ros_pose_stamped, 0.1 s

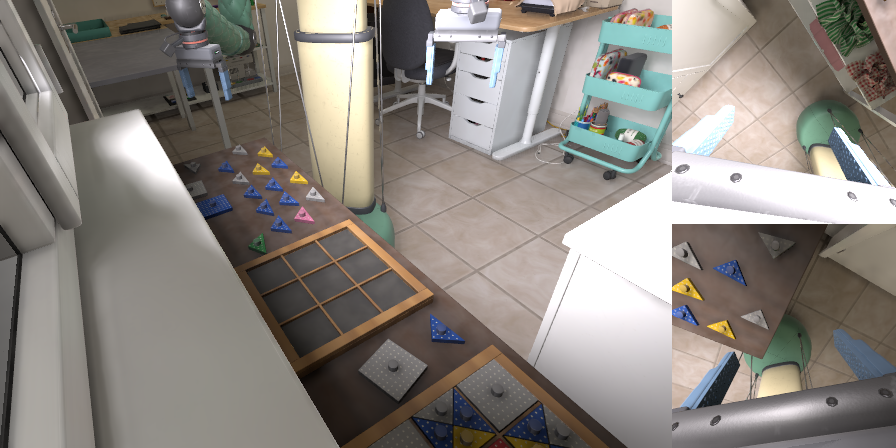R 429 -151 166, 0 0 -100, 0 -100 0, 110. L 465 498 243, 0 0 -100, 0 -100 0, 110. Base. Camera 1292 555 502, -73 -31 -60, -34 94 -7
right_pose: {position: {x: 0.4288, y: -0.1510, z: 0.1658}, orientation: {x: 1.000, y: 0.000, z: -0.001, w: 0.001}}
right_gripper: {position: 0.1100}
left_pose: {position: {x: 0.4648, y: 0.4980, z: 0.2430}, orientation: {x: 1.000, y: -0.001, z: -0.001, w: 0.000}}
left_gripper: {position: 0.1100}
base: {forward: 0.0000, left: 0.0000, turn_left: 0.000}

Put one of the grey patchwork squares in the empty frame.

right_pose: {position: {x: 0.4287, y: -0.1498, z: 0.1660}, orientation: {x: 1.000, y: 0.000, z: -0.001, w: 0.001}}
left_pose: {position: {x: 0.4648, y: 0.4993, z: 0.2426}, orientation: {x: 1.000, y: -0.001, z: -0.001, w: 0.000}}
base: {forward: 0.0098, left: 0.0415, turn_left: -0.057}
